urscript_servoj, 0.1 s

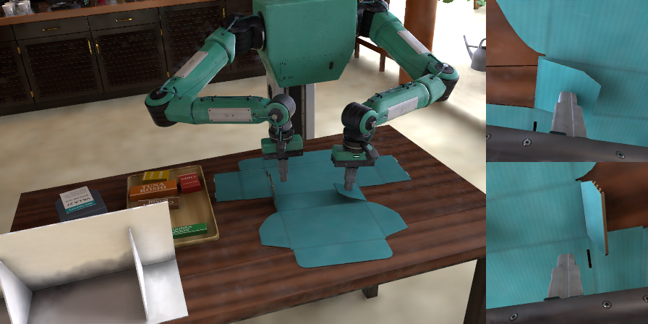R joints 62 47 -69 109 72 -94 64, 550 -232 56, 1 1 -100, -12 -99 -1, 0. L joints 71 9 -81 77 73 -86 59, 617 -58 31, -1 -9 -100, -12 -99 9, 0. Torso joints 585. Base. Camera 1675 -545 749, -86 15 -48, 21 98 -7
servoj([1.0884, 0.8271, -1.2107, 1.8937, 1.2557, -1.6467, 1.1095]) # right
rq_move(255) # right
servoj([1.2456, 0.1571, -1.4180, 1.3421, 1.2802, -1.5082, 1.0355]) # left
rq_move(255) # left
set_torso([0.585])
set_base([0.000, 0.000, 0.0000])

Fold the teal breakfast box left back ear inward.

servoj([1.0603, 0.8816, -1.2034, 2.0560, 1.2658, -1.6667, 1.2141]) # right
rq_move(254) # right
servoj([1.3119, 0.1741, -1.4082, 1.4278, 1.3246, -1.5866, 1.1032]) # left
